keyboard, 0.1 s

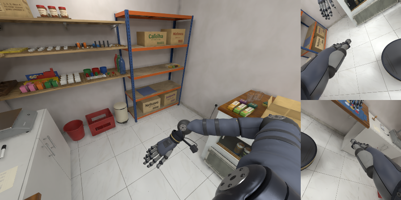R 75 595 353, 0 100 0, -94 0 -34, 28, tips 55 104 74, 27 141 100, 5 153 102, -18 145 98, -40 122 85. L -260 585 49, -6 100 -6, -68 -8 -73, 28, tips 55 -104 74, 26 -140 101, 5 -153 102, -18 -145 98, -40 -121 88. Base. Head -35 31. Camera 1582, 0 52 85, 100 0 0

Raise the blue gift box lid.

B 29 0 0.0
